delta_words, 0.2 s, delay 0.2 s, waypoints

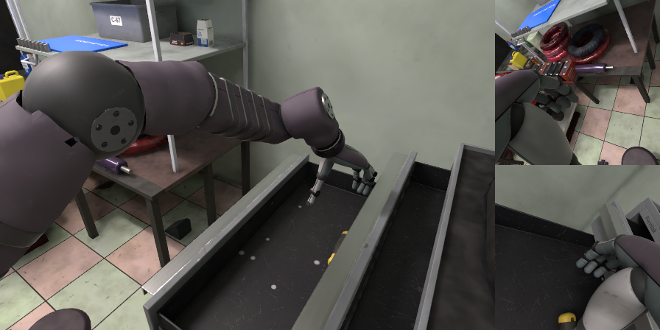R 196 433 573, 0 100 0, 90 0 43, 114, tips 15 -25 137, 21 109 141, 4 109 141, -13 110 136, -28 113 117. L -581 174 551, 0 100 0, 18 0 -98, 114, tips 15 24 137, 21 -109 141, 4 -109 141, -13 -110 136, -28 -111 118. Camera 648, -1 53 85, 100 1 0

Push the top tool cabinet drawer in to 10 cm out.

R left 26 up 2 away 18 tipaway 0t500500500l499502499 L right 0 tipaway 0
